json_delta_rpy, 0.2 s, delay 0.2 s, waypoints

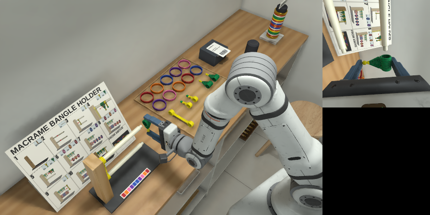R 544 248 205, 95 26 -14, 15 1 99, 76. Base. Camera 15 547 1015, 54 -36 -76, -56 -83 0

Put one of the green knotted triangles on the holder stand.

{"arm": {"position": {"x": -0.5, "y": 10.9, "z": 0.8}, "rotation": {"roll": 0.1, "pitch": 0.0, "yaw": -0.1}, "grip": 0.60}}
